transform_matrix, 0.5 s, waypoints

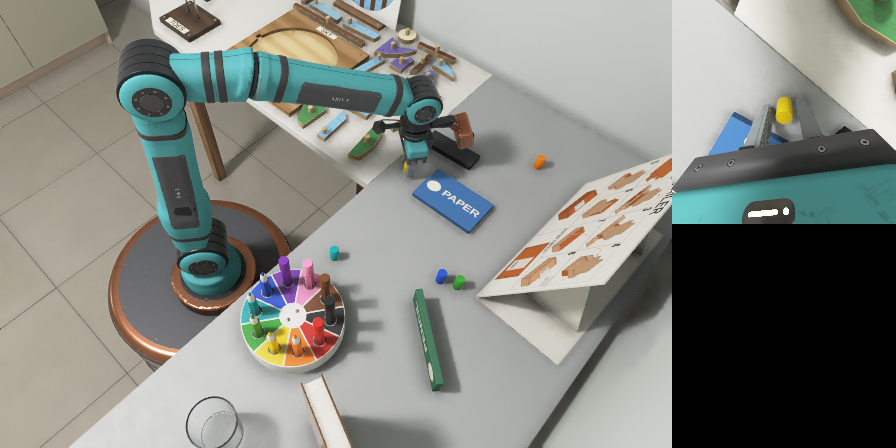R 543 315 24, 0 0 -100, -50 86 0, 34. Base. Camera 704 -513 1027, -22 50 -84, 92 39 -1
matrix: -0.864 -0.503 -0.001 0.543 -0.503 0.864 -0.003 0.315 0.002 -0.002 -1.000 0.024; gripper: 0.034
base: 0.000 0.000 0.000

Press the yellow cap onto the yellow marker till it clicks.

matrix: -0.865 -0.503 0.000 0.543 -0.503 0.865 -0.002 0.315 0.001 -0.002 -1.000 0.023; gripper: 0.000
